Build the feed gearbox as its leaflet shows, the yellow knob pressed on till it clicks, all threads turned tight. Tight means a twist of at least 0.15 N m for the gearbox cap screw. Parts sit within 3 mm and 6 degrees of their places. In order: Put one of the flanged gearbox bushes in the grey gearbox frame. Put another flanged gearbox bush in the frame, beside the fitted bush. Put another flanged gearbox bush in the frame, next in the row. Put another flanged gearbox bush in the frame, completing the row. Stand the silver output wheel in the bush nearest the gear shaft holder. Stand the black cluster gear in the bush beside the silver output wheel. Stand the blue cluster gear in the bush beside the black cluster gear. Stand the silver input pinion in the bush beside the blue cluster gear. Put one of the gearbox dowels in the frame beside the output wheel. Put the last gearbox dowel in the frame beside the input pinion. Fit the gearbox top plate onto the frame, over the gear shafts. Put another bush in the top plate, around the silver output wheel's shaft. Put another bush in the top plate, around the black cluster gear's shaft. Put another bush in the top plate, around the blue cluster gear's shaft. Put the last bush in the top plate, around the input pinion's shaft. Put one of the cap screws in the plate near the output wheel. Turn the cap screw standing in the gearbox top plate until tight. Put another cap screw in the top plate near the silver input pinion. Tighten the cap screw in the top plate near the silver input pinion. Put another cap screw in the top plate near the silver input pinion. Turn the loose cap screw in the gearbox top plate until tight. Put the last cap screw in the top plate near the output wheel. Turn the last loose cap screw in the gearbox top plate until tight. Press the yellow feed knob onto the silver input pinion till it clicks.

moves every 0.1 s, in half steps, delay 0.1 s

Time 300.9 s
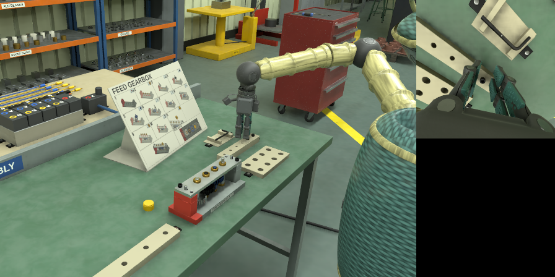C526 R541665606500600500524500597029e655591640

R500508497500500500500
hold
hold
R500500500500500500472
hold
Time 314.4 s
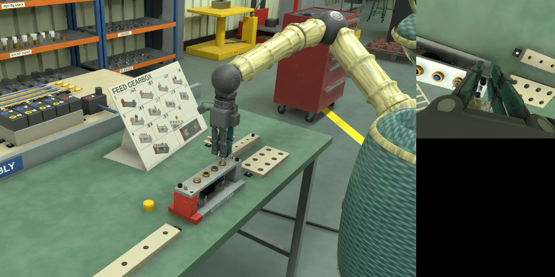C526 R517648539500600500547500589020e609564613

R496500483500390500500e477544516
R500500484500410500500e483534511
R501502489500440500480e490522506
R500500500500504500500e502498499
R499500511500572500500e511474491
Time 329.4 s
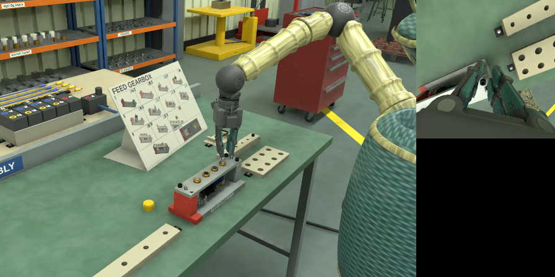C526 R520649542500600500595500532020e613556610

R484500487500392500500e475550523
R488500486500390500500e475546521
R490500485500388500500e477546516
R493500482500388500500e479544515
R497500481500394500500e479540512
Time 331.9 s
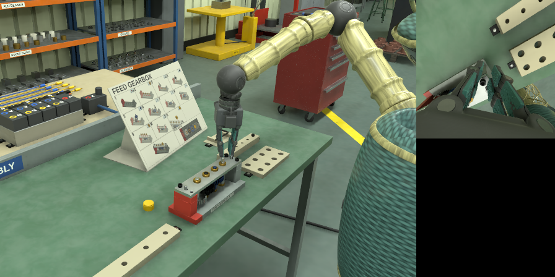C526 R520649542500600500596500526020e613557610

R482500491499396498500e476550525
R487500487500392500500e477548522
R490500485500390500500e477546519
R492500484500390500500e477546516
R493500482500390500500e477544514
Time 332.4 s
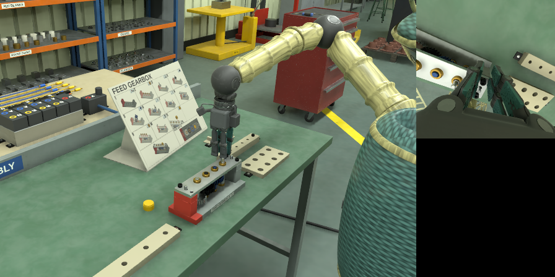C526 R517649539500600500538500592020e607567615

R497500481500388500500e479542512
R500500487499430498480e488524507
R500500503500520500500e503492497
R502500514500586500500e515468490
R504500517500610500500e521458488
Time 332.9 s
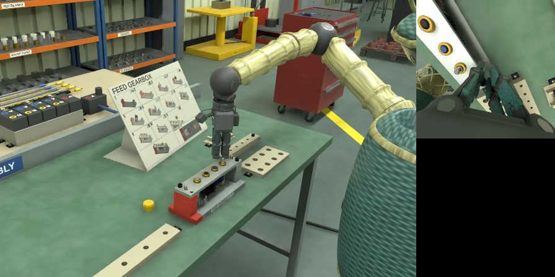C526 R516649538500600500508500600012e605572616

R508500516500612500500e523456484
R512500514502610499500e523454484
R515500511502608499500e523452481
R516500507502608499500e522450476
R518500506502606499500e521448472
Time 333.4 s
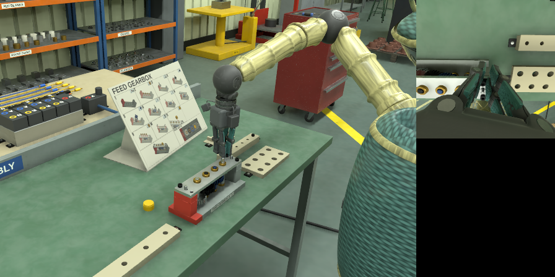C526 R518649542500600499585501553012e610563613

R515500503502586499500e517456473
R510500499502558499510e510470481
R500500497502498499507e497502500
R489498496502432499500e484532518
R483500496499400498500e476548525
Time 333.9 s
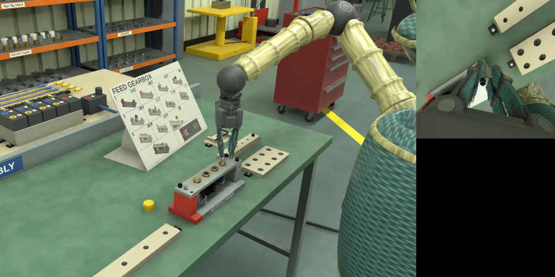C526 R520649542500600500597500525019e613557610

R484500493499394498500e475550523
R487500487500392500500e475550521
R487500485500390500500e474548519
R489500483500388500500e474546516
R495500481500388500500e477542514
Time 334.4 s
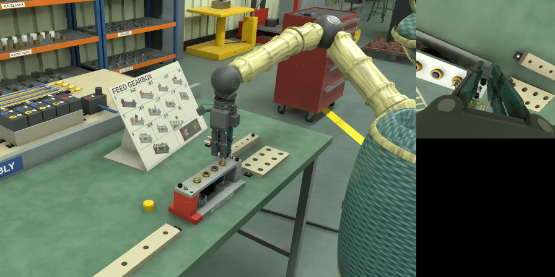C526 R517649539500600500539500592019e607568615

R499500483500396500500e481538511
R501500486500422500500e485528507
R501502494500464500481
R499500506500532500500e503490495
R500500513500588500500
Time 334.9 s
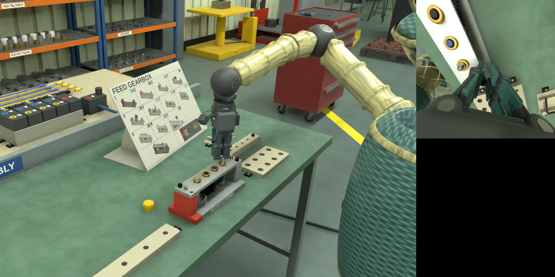C526 R516649536500600500477500597013e603576618

R504500517500610500500e520458486
R507500518500612500500e521462488
R510500515502610499500e523456484
R513500513502610499500e523452481
R516500510502608499500e523450478
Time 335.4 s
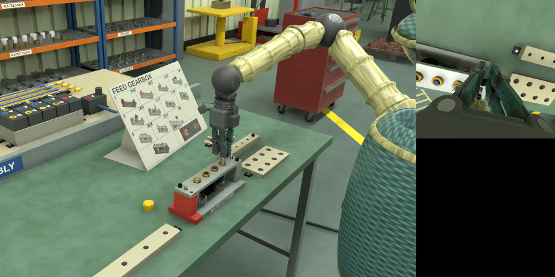C526 R518649541500600499577501564012e610564614

R518500506502606499500e522448474
R515500503502590499500e518454475
R513500500502566499510e513466478
R503500497502510499507e501494494
R492500496502444499500
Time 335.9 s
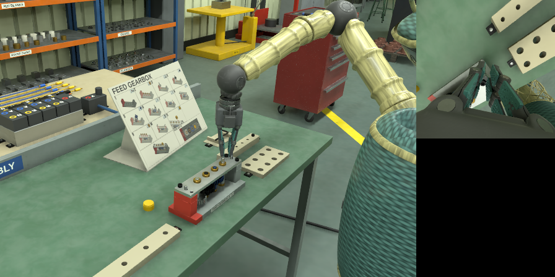C526 R521649542500600500600500502021e614554609

R482500497499404498500e476546525
R481500493499394498500e475556529
R485500489500392500500e475552523
R488500486500390500500e476546518
R490500482500388500500e474544516
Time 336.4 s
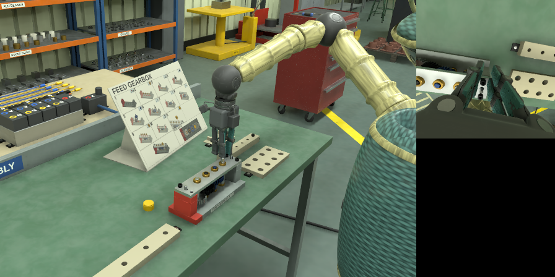C526 R517649540500600500552500585019e608567615

R493500482500388500500e476544515
R496500483500394500500e479542512
R501500486500416500500e486532509
R502502490500450500481
R500500503500518500500e503492497
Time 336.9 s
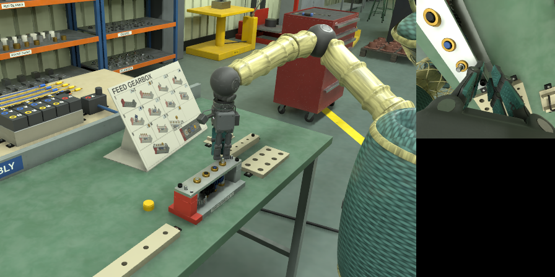C526 R516649536500600500472500596016e603577618

R499500514500580500500e514472491
R501500517500608500500e519460489
R505500519500614500500e523456486
R510500515500612500500e524454485
R499500496500480500500e496508501
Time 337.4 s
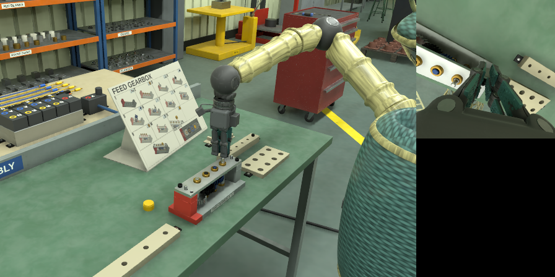C526 R517649540500600499559501581012e608567615

hold
hold
hold
hold
R497502503501514502500
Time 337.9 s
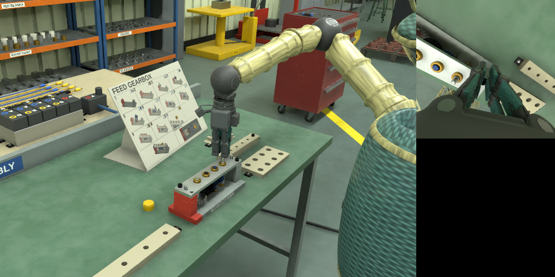C526 R517649539500600499533500594011e606570616

R498502504501528502500
R499502506501534502500e506488498
R499502506501534502500
R500502503501522502500
R498502501500510500500
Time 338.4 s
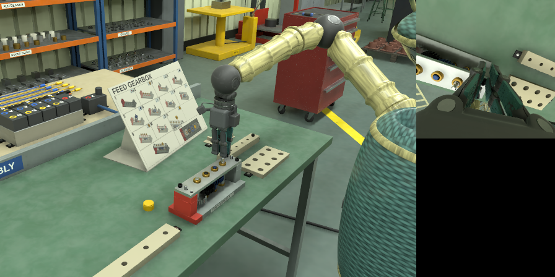C526 R517649540500600500554500584011e608567615

R497502500500504500500
hold
R497502500501502502510
R497502500501502502509
R499500498
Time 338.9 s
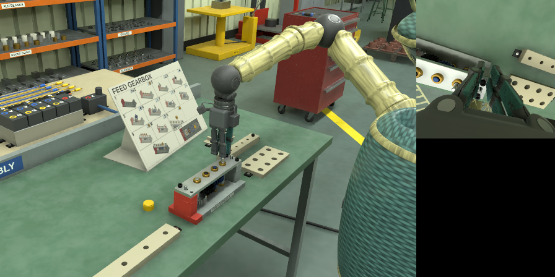C526 R517649540500600500556500583021e608567615

R502498499500500500500
hold
hold
hold
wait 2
R498488501500498500500
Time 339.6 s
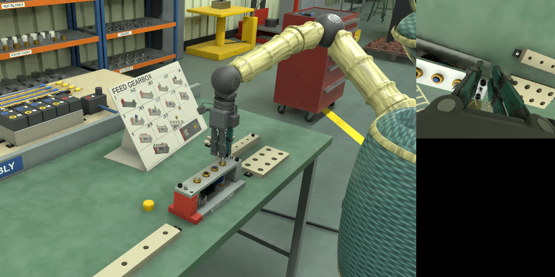C526 R517649540500600500556500583021e608566615

R502476506
R515476524501496502500e528502515
R529482547501494502508e548510530
R539490569500490500500e565516540
R545494582499490498500e576520544
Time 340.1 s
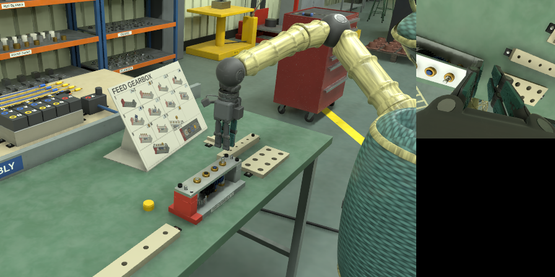C526 R521644548499600500553500585024e614567618

R548498585499488498500e581524544
R549500587500488500500e582528541
R549500587502490499500e580528537
R549500587502490499500e581526531
R549500587502488499500e581528529
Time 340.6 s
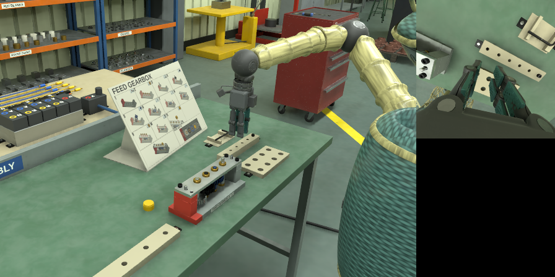C526 R535644574499600500543501590029e640575632

R549500587502488499500e579530525
R549500587502490499500e579532523
R549500587502490499500e578532518
R548504585500488500500e574534517
R547514584500488500500e568536513
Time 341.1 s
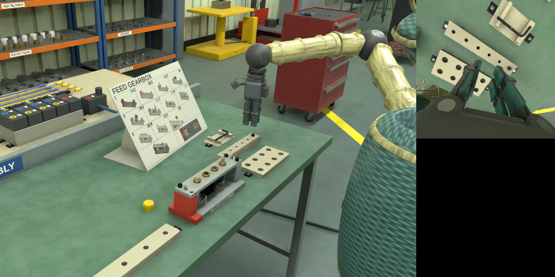C526 R548644598499600499532501595029e662584638

R540536573502490499500e557538512
R533554558502490499500e543540511
R521560535502492499500e523534509
R509556514502494499500e506526508
R500538503
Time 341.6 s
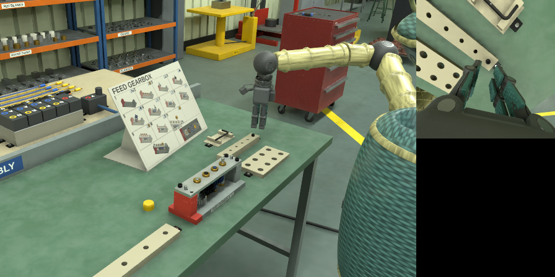C526 R556658612499600500524501597029e672594641

R499520498
hold
hold
hold
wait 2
R500500500500498500500
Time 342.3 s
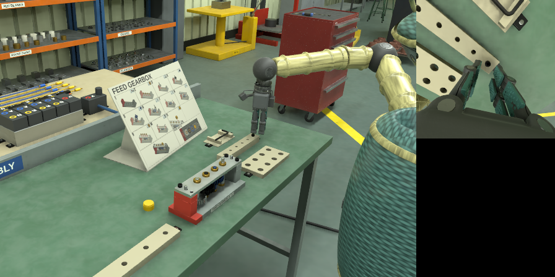C526 R556660612500600500524500597029e672595641

hold
hold
hold
R502514499500502500500
R503528497
R503526497
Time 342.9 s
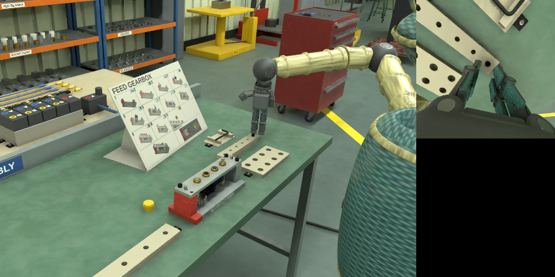C526 R556663612500600500524500597029e672596642

R502516499
hold
hold
R499500498500500500472
hold
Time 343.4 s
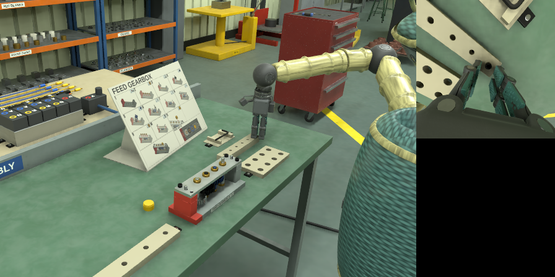C526 R556666612500600500524500597028e672596642

hold
hold
hold
hold
R499480498
R499456498
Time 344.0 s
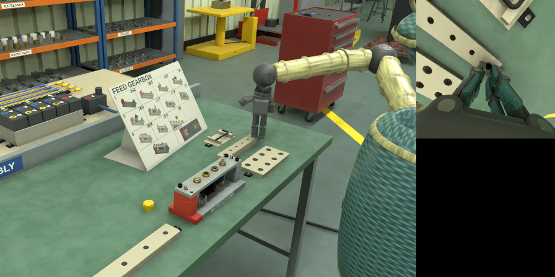C526 R556666612500600500524500597012e672596642

R498428494500496500500e501482494
R495410488500492500500
R488404473500490500500
R478410455502488499500e468456487
R466436432502488499500
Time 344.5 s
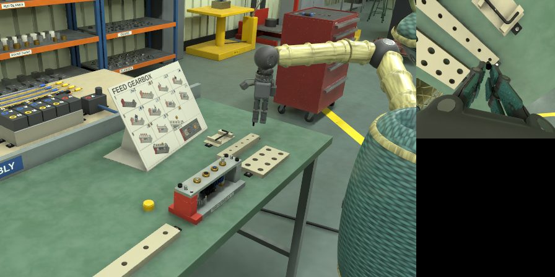C526 R555646609499600500519501598012e672589640

R459462414500488500500
R457482405500488500500e430464485
R455494402500488500500e423472486
R453502404498488501500e421474483
R453502404498488501500e420474479
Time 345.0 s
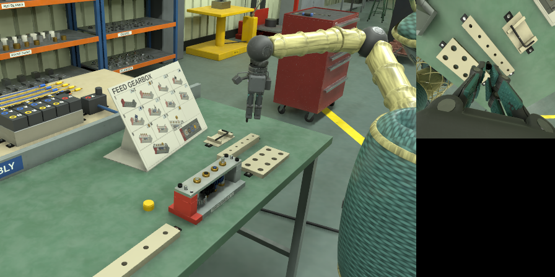C526 R545636586500600501508499600012e654578635

R455500402498488501500e419474474
R453500401498488501500e415474470
R453500401498488501500e415476467
R455500402498488501500e414478463
R455500402500490500500e413482461
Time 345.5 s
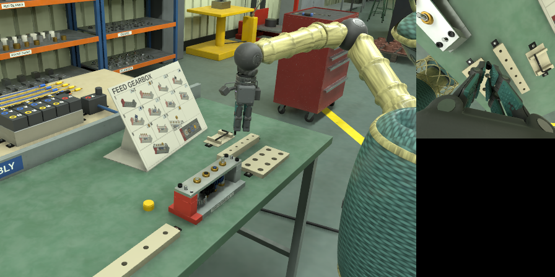C526 R533636559499600501496499600012e631571627

R453500404500490500500e412482457
R453502404498488501500e415484451
R455500402498488501500e418486449
R455498402498488501500e417488444
R453500404498488501500e419488440
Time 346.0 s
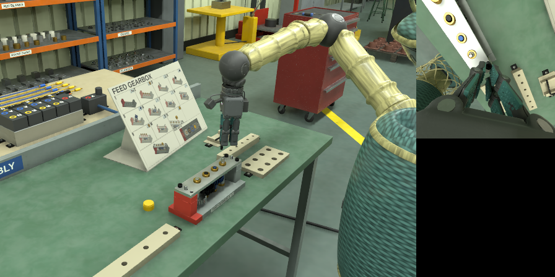C526 R521637532500600501486499599012e608566614

R453500404500488500500e419492437
R455500402500488500500e422496435
R455500402498488501500e425498432
R455502402498488501500e429500431
R457504408498490501500e434502430
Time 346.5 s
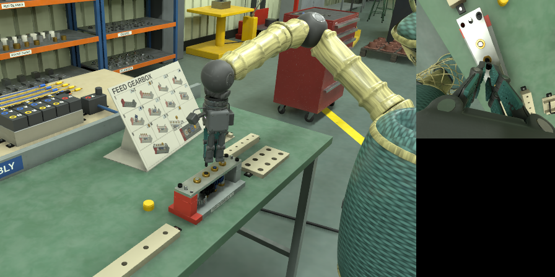C526 R508637505500600501474499597012e586563595

R461510416498490501500e442506437
R472518442498492501500e457510458
R484524469e474512478
R494522490e486510493
R499516498e496508501
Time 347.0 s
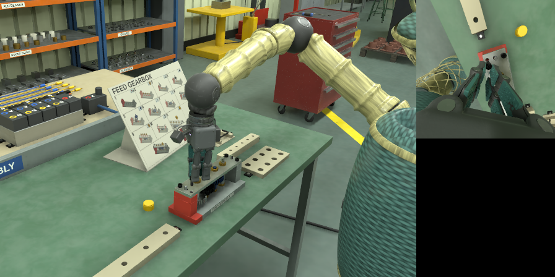C526 R500640486500600500467500594012e572565581

R501508502
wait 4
R500500500
hold
hold
R500502500
R503506500
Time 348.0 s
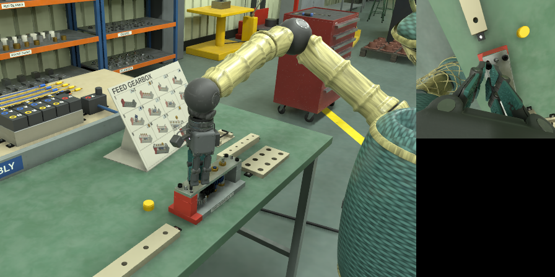C526 R500643486499600500467500594012e572566581

R503510500
R500510500
R500510500500498500500
R500510500
R500512500
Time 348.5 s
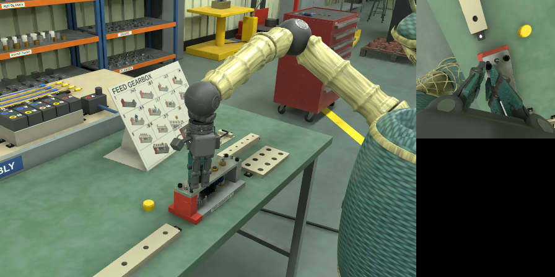C526 R500645486500600500467500594012e571567581

R500512500
R500508500
R500504500
R502504499
hold
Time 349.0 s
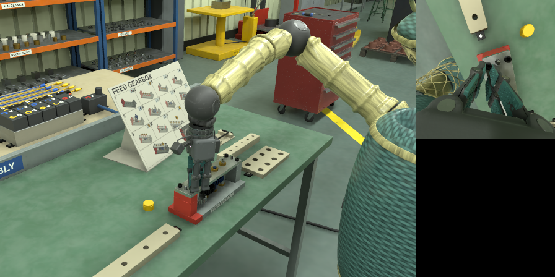C526 R500648487499600500466500594012e571568581

R500502500
hold
hold
R501502492500546500500e500484484
R502502483500590500500e506458466
R499502480500608500500e510446453
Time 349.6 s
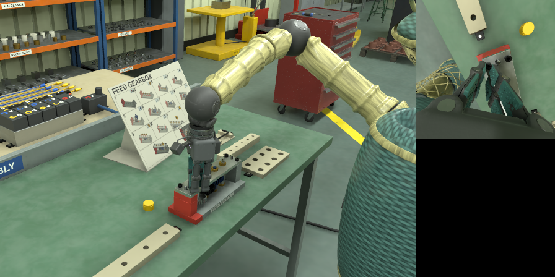C526 R500648486499600500479500598012e571566580

R495502481500612500500e510444447
R490502482500612500500e509444443
R489502483500612500500e511444439
R486504486501612502500e513446434
R484504490501614502500e515448430
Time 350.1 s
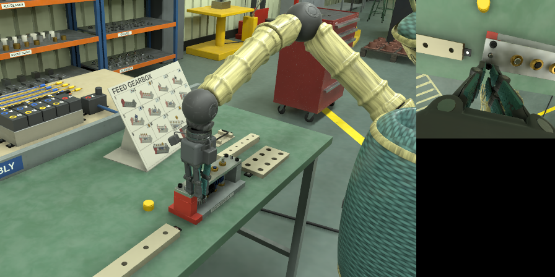C526 R499648481500600500574500567012e574551566

R484504493500598500500e512458440
R489504496500570500510e510470455
R499504498501508502508e501496494
R511504501500436500500e491528542
R518500506499394498500e487548568
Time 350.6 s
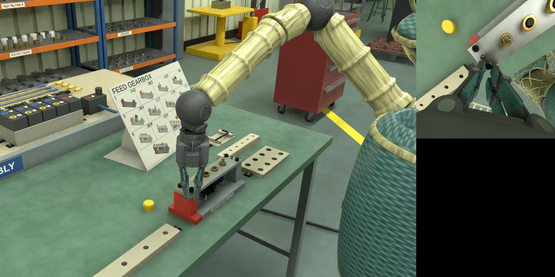C526 R495648480500600501600500506020e577542554

R517498511499382498500e485554572
R515498511500384500500e487556568
R512500514500386500500e487558563
R508502516500388500500e488560557
R503500519500392500500e487558550
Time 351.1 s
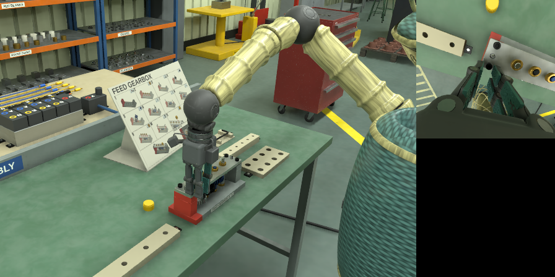C526 R500648482499600500545500589020e573557572

R500500516502402499500e488550539
R499500511502426499500e492538528
R500500503500470500480
R502500493500536500500
R502500483500588500500e509452464
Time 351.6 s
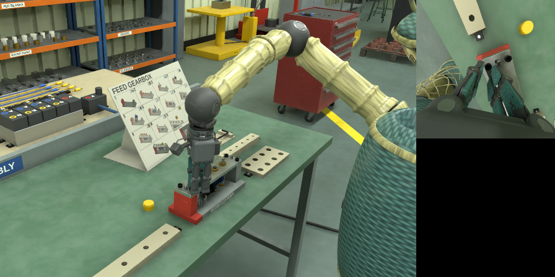C526 R500648486499600500477500597012e571565579

R499500480500608500500e510446455
R496500480500612500500e510444447
R492500481500614500500e512442440
R489500483500614500500e514444439
R486500486500614500500e514446436
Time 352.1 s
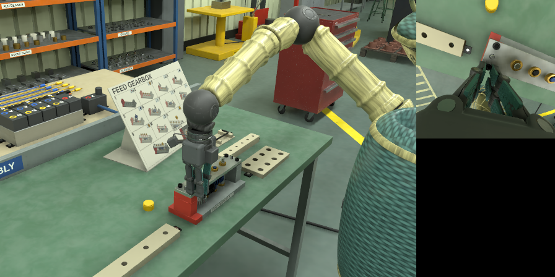C526 R499648482500600500563500578012e573554568

R484500490500612503500e514448433
R486500493501590502500e513458444
R492500496500556500510e509474464
R503500497498486501508e501504507
R513500503498420501500e490534550
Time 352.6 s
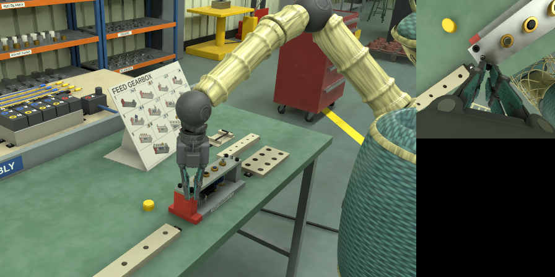C526 R495648480500600500600500503022e576543555

R516500510500388500500e485550570
R517500511500382500500e485556570
R515500511500384500500e487558566
R510500515500388500500e488558560
R507500518502390499500e487558553
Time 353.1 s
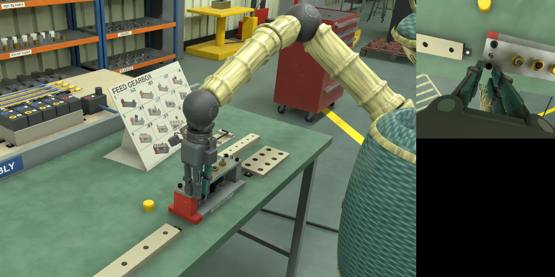C526 R499648482499600500557500582020e573555570

R503500519502392499500e487558547
R500500516502410499500e490548537
R499500511500434500480e494534524
R500500500500490500500e498504501
R501500489500556500500e504470476
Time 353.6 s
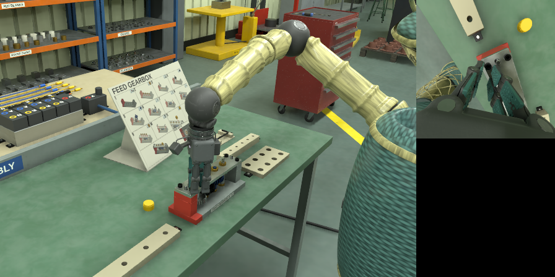C526 R500648486499600500472500596012e570568581

R500500482500598500500e508448460
R496500480500610500500e510442450
R492502481500612500500e512442446
R489502483500612500500e512444443
R487502485500614500500e514446439
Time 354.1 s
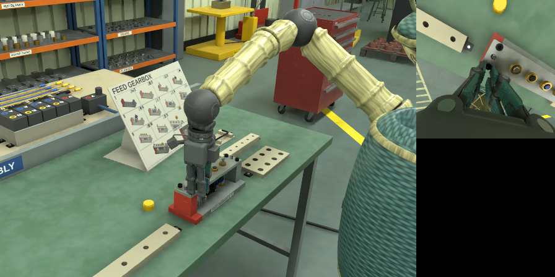C526 R499648482500600500560500580012e573553568

R483502489501616502500e514446433
R484502493501608502500e514450436
R486502496500580503500e513462450
R492502496500550503500e509476467
R496502498501524502500
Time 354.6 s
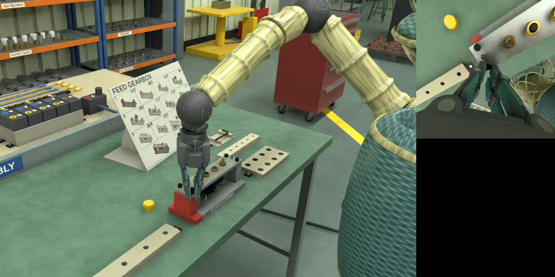C526 R495648480500600500600500506012e576543555

hold
hold
R503502497498480501510
R507502499497456500508e493520532
R513500503499422498500e488538554
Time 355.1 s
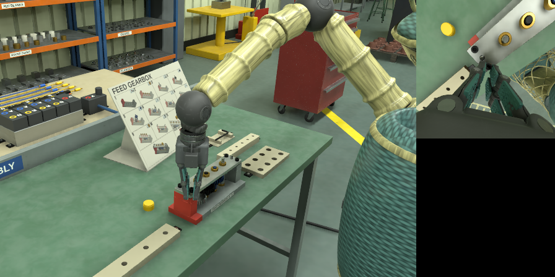C526 R495648480499600501600501505021e576543555

R516498507500396500500e486550567
R518500509500386500500e486554567
R515500511500388500500e487556563
R510500515502388499500e488558560
R508500519502388499500e488558554
